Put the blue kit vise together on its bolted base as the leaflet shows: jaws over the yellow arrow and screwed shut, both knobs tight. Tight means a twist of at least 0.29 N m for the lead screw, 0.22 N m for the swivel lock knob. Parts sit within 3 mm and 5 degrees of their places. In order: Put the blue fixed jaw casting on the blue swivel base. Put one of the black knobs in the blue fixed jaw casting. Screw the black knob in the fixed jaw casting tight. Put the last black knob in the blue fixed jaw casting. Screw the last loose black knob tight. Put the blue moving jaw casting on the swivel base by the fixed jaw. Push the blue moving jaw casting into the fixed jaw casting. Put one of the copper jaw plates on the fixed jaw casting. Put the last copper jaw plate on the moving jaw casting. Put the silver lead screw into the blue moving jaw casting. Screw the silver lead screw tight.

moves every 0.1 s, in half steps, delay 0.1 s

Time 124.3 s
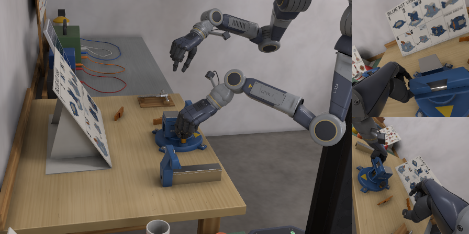C525 R508626627469594486443470424026t515518624i515575626m506544574r490540566l478539560e602610689 L513658558479597515590512542010t517470624i515434625m507456569r490460562l479460556e613631520

L502498500500536500500
L500498502500536500500t499466484m500500497r500499497l500499498
L502498500500534502500e500498482
L502498502502534502500m500500497r500499498l500499498
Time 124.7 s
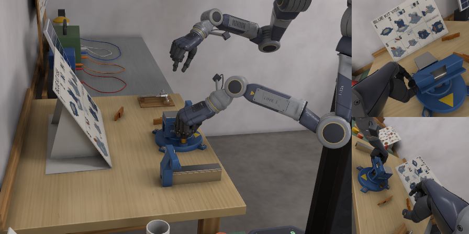C525 R508626627469594486443470424026t515518624i515575626m506544574r490540566l478539560e602610689 L513658557484597520598513516010t520470624i515435625m507456566r490460559l479460554e617631519

L502498502502536500500
L502498502500528500500t497466485i507535483m500499498r500499499l500499498
L502498502500514500500
Lt495466484r500499499
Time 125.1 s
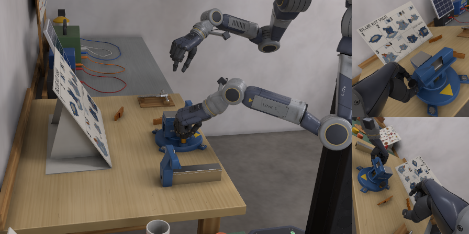C525 R508626627469594486443470424026t515518624i515575626m506544574r490540566l478539560e602610689 L513658557488597523599514494010t521470624i515435625m507456563r490459557l478459552e616630515

hold
hold
L504496504500512500500t494466485r499499499
L502496504500524500500
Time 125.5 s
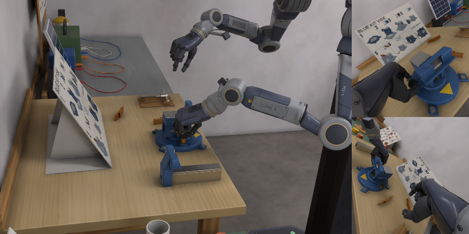C525 R508626627469594486443470424026t515518624i515575626m506544574r490540566l478539560e602610689 L513658557489596524599514492010t521470624i515435625m507455562r490458556l478458551e616630515

L502498502500528500500
L504498502500528500500
L502496504500528498500t493466484i507536482
L502496504500526498500
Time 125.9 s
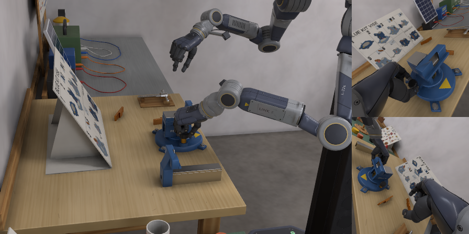C525 R508626627469594486443470424026t515518624i515575626m506544574r490540566l478539560e602610689 L513658557493597525596514474010t521470624i515435625m507455562r490457556l478458550e613629511

L504496504502516500500
hold
L506496504500504500500t492466484
hold
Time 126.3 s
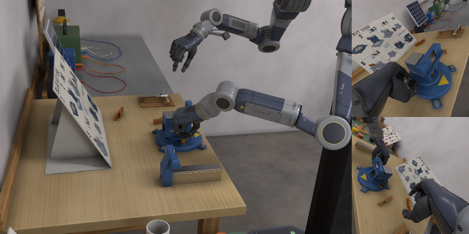C525 R508626627469594486443470424026t515518624i515575626m506544574r490540566l478539560e602610689 L512658557496596526592514464010t521470624i515435625m507455562r490457556l478458550e610627508

hold
Lt497475490i505529488
Lt497491497i502510497
L504494504t500501500i500499500
L506494504t499502500i499498500
L506492502500494500500t500503500i500497500
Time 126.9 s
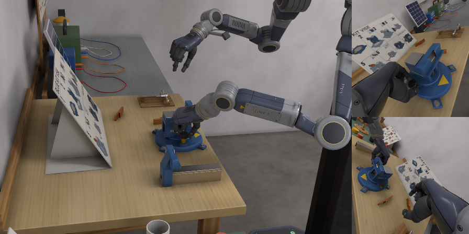C525 R508626627469594486443470424026t515518624i515575626m506544574r490540566l478539560e602610689 L512658557496596526592514463012t521472624i515434625m507455562r490457556l478458550e610627507

L504492500500486500500t500504500i500497500
L502490498500480498500t497510500i500491500m500501505r500501504l500501504
L502486498500474500500t496508500i500493500m500501506l500501503
L504472498500472500500t496505500i500497500m500499507r500502507l501502506
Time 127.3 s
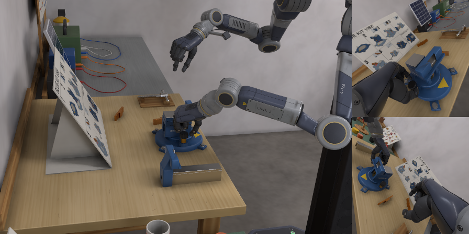C525 R509626627469594486443470424026t515518624i515575626m506544574r490540566l478539560e602610689 L513656558494596526595513472020t520477624i515428625m507456563r490458556l478459551e611628509

L504454498500474500500t497502500m500500506r500501503l501501502
L502434500500478500500i500501500m499500505r500500502l500500502
L502422500500482500500m499501504r500500502l500500502e464486486
L504424498500486500500
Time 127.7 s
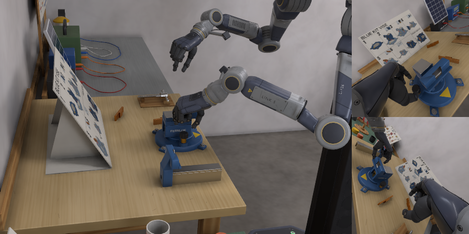C525 R508626627469594486443470424026t515518624i515575626m506544574r490540566l478539560e602610689 L513646558489596524599513491027t516482624i515425625m506456572r490459562l478460556e611629512

L504438498500488500500m500500501r500500502
L502466500r500500502l501500502
L502488500
hold
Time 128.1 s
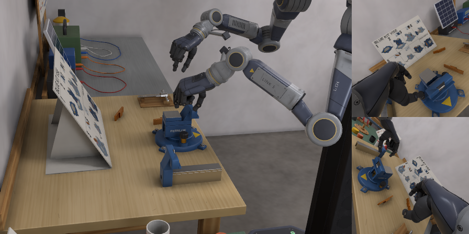C525 R508626627469594486443470424026t515518624i515575626m506544574r490540566l478539560e602610689 L513633558487596523599514500027t516482624i515425625m506457574r490459564l478461558e605626510

Lr500500501
L502500498
Lt499503501i501495501m500500504
Lt499512502i502488502m499495523
Lt500522501i505478501m498472544
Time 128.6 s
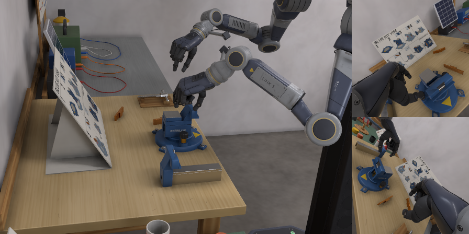C525 R508626627469594486443470424026t515518624i515575626m506544574r490540566l478539560e602610689 L513633558487596523599513500030t515484625i515422626m506457577r490459566l479460559e604626509

Lt500525498i505479499m499449544
Lt500518497i506483497m500448527
Lm502463508
Lm502482501
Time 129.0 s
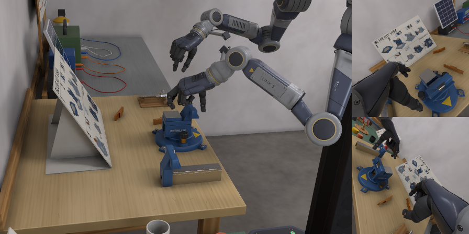C525 R508626627469594486443470424026t515518624i515575626m506544574r490540566l478539560e602610689 L513633558487596523599513500094t515510624i522397625m505406626r490459566l479460559e604626509

Lm501492499
Lt500497501i501504501m500503499
L502500494496506502500t500492501i501509501m500505500
L500500490494514504500t500490503i500505502r500500499l500500499
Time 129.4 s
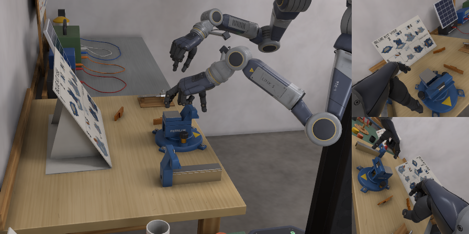C525 R508626627469594486443470424026t515518624i515575626m506544574r490540566l478539560e602610689 L513633558487596523599514499096t515510624i523397625m506397625r490459566l479460559e604626509

L500500486494522506500t500496500i500502500m500503500r500501500l500501500
L498502484492526508500t500497500i500503500m500504500
L498502482490528510500i500503499m500504500r500500501
L498500480490530510500i500499500m500501500
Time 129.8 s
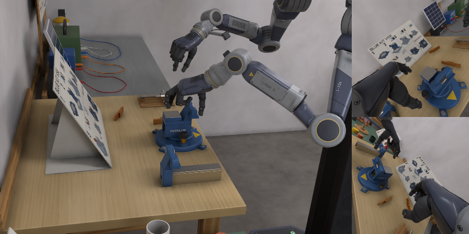C525 R508626627469594486443470424026t515518624i515575626m506544574r490540566l478539560e602610689 L512634554486597519597518481085t515502625i524404626m506402625r490460566l478461559e606625507

L498502480490532510500t501483501i500506501m500509500r500499498l501499499
L500502480490532508500t500500499i500501500m500502500r501500500l501500500e498486470
L498502480490532508500t500492501i500506500m500505500r500500499l500500499
L498502480490532508500t500509499i500497499m500497500r500500501l500500501
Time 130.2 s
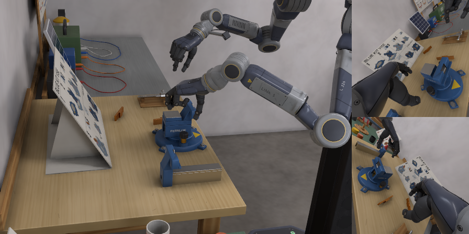C525 R508626627469594486443470424026t515518624i515575626m506544574r490540566l478539560e602610689 L511634550483597515587522457073t515495625i524407626m506407626r490460565l479461559e606623502

L498502482490532508500
L498500480490532508500
L498500480490532508500i500499500
L498502480490532508500
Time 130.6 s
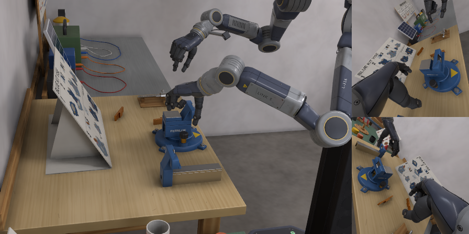C525 R508626627469594486443470424026t515518624i515575626m506544574r490540566l478539560e602610689 L510635546481597511572522435082t515501625i524405625m506405626r490459566l479461560e605620497

L500502480490532506500
L500502480490532506500
L498502480490532506500
L498500480490532506500
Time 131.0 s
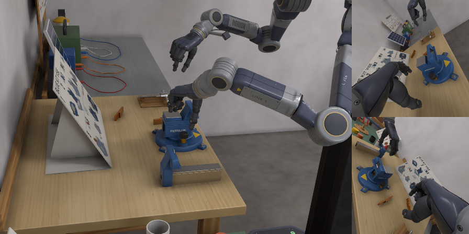C525 R508626627469594486443470424026t515518624i515575626m506544574r490540566l478539560e602610689 L510636541478597509553519417082t515502625i524404626m506405626r490459566l479461560e602616492

L498500480490532506500
L498502482488534504500e472470482
L498502482488534504500e470468484
L498500480490532504500e472472490
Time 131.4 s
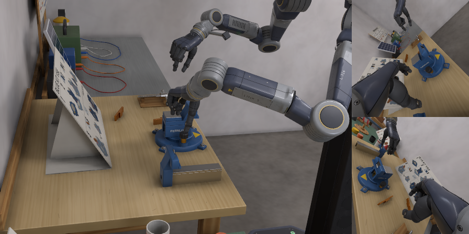C525 R508626627469594486443470424026t515518624i515575626m506544574r490540566l478539560e602610689 L509636537477597506529513405082t515502625i524404626m506405626r490459566l479461560e597611488

L498500480490532504500e472474492
L498500480488532504500e470472494
L498500480488532504500e470472496
L498500482488532504500e470470498
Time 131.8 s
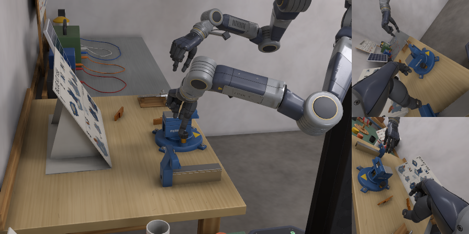C525 R508626627469594486443470424026t515518624i515575626m506544574r490540566l478539560e602611689 L508636533475597504504505400082t515502625i524404626m506405626r490459566l479461560e591605486

L498502480488532502500
L498502480488532502500
L498502480488532502500
L498502480488532502500
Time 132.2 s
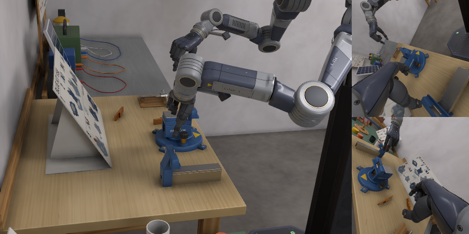C525 R508626627469594486443470424026t515518624i515575626m506544574r490540566l478539560e602610689 L507637528474596502479496402082t515502625i524404626m506405626r490459566l479461560e585598486

L498502480488532502500
L498502482488532502500
L498502482488532502500
L498502480488532502500
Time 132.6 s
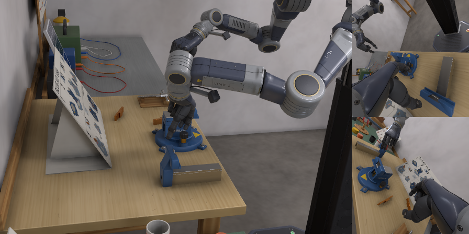C525 R508626627469594486443470424026t515518624i515575626m506544574r490540566l478539560e602610689 L506638524472596500455487412082t515502625i524404626m506405626r490459566l479461560e579593487

L498502480488532502500
L498502480486532502500
L498504482486532502500
L498502480488532502500
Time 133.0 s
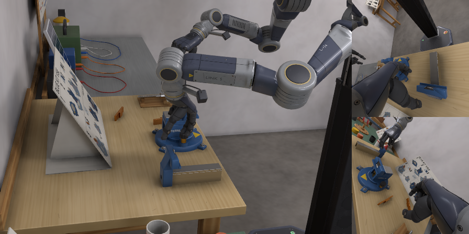C525 R508626627469594486443470424026t515518624i515575626m506544574r490540566l478539560e602610689 L505638519471596497435478427082t515502625i524404626m506405626r490459566l479461560e574588490

L498502480488532500500
L498504480486532500500e480474514
L500504482486530502500
L498502482486530502500
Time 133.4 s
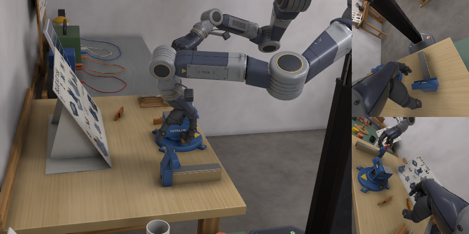C525 R508626627469594486443470424026t515518624i515575626m506544574r490540566l478539560e602610689 L504640515470595495419472448082t515502625i524404626m506405626r490459566l479461560e570583492

L498504484488528500500
L500502484490524500500
L500502486490522500500
L500502488492518502500
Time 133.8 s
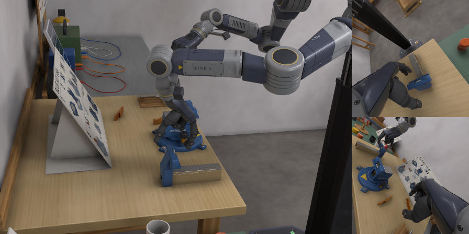C525 R508626627469594486443470424026t515518624i515575626m506544574r490540566l478539560e602610689 L503640511468595493411468468082t515502625i524404626m506405626r490459566l479461560e567580494

L502502490494514502500
L502502492494512500500
L502500496
hold
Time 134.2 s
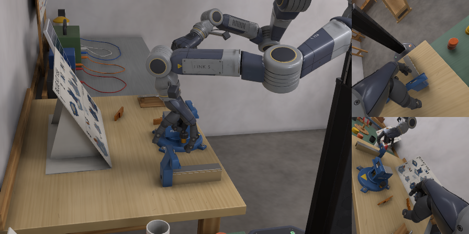C525 R508626627469594486443470424026t515518624i515575626m506544574r490540566l478539560e602610689 L502641510467594493408466480082t515502625i524404626m506405626r490459566l479461560e567580495

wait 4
L502496500
hold
L504498500
hold
